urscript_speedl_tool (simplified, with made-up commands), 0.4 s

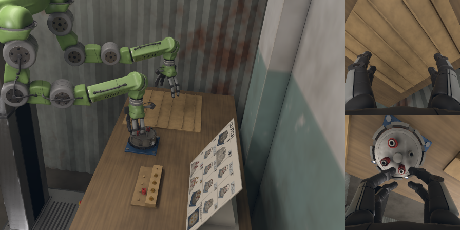R -105 889 1323, -1 100 1, 41 1 -91, 25, tips 19 -21 147, 18 21 147, -18 20 146, -18 -20 146. L 35 854 1700, 0 100 0, -64 0 77, 126, tips 18 76 146, 18 -76 146, -18 -71 147, -18 72 147. Base. Camera 975, 4 51 86, 100 -8 0

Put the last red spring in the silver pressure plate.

right: speedl(in_tool([-0.008, 0.024, -0.049, 0.00, 0.00, 0.04]), a=5)
right: rq_move(204)
right: set_thumb([0.000, 0.000, 0.000])
right: set_index([0.000, 0.000, 0.000])
right: set_middle([0.000, 0.000, 0.000])
right: set_ring([0.000, 0.000, 0.000])
left: speedl(in_tool([0.000, 0.000, 0.000, 0.00, 0.00, 0.00]), a=5)
left: rq_move(0)
left: set_thumb([0.000, 0.000, 0.000])
left: set_index([0.000, 0.000, 0.000])
left: set_middle([0.000, 0.000, 0.000])
left: set_ring([0.000, 0.000, 0.000])
set_base([0.000, 0.000, 0.000])
